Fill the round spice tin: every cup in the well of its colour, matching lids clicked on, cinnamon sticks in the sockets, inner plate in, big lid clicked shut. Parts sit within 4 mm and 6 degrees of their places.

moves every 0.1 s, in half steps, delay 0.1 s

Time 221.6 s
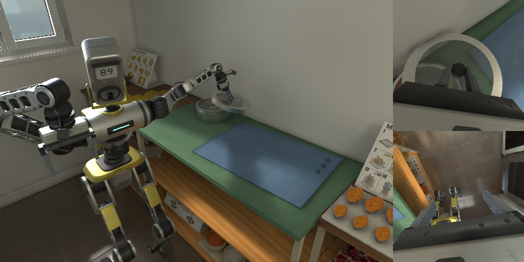C530 R410615404500600500423500437110e344581425 L545671653543590496490500400031e466644616

L412492565500502500500
L415496562500502500500
L428502550500502500500
L444508537500502500500
L464514522
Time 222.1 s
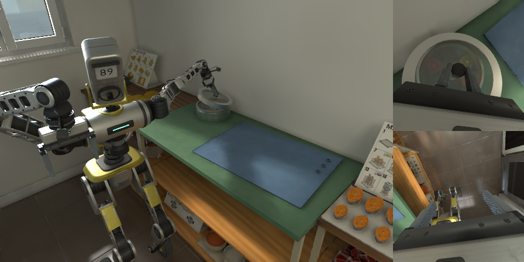C530 R410615403500600500423500437110e344581425 L525670668544590495488500401031e456641618

L479516513
L490512506
L493506503
hold
L494500502
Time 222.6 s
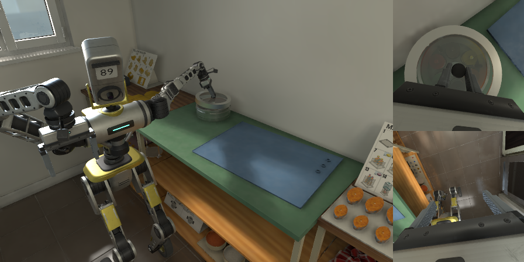C530 R410615403500600500423500437110e344581425 L521674671545589494487500401031e454642618

hold
L496500502
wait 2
L496500502502498499500
L496500502500498496500
L500500500499498492500
